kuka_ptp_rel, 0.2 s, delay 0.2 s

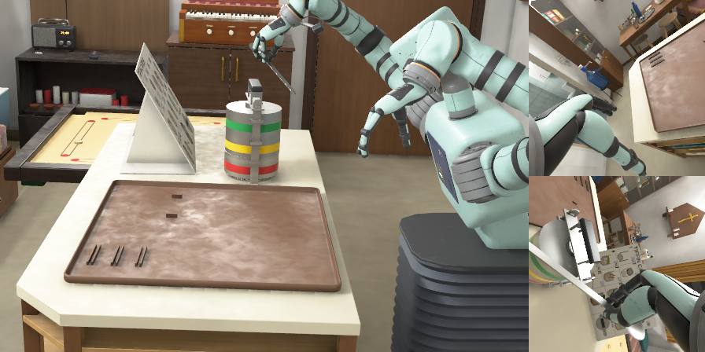R joints 140 88 -79 97 123 -103 41, 581 -308 279, 15 -35 -93, 91 42 -1, 6, tips 13 27 105, 21 44 106, 5 47 105. L joints 88 137 -29 117 144 -110 84, 386 430 268, 0 0 -100, -87 -50 0, 81, tips 13 10 103, 18 -89 104, 3 -90 105. Torso joints 84. Base. Camera 637 1691 640, -3 -94 -33, -100 2 5

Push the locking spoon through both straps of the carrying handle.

R: PTP_REL {A1 2.20, A2 -1.11, A3 -3.25, A4 -6.83, A5 -5.12, A6 0.26, A7 -1.80}
R: GRIP(0.0)
L: PTP_REL {A1 -0.06, A2 0.15, A3 0.38, A4 -0.26, A5 0.34, A6 -0.26, A7 -0.04}
SET_torso({t1 -1.3})
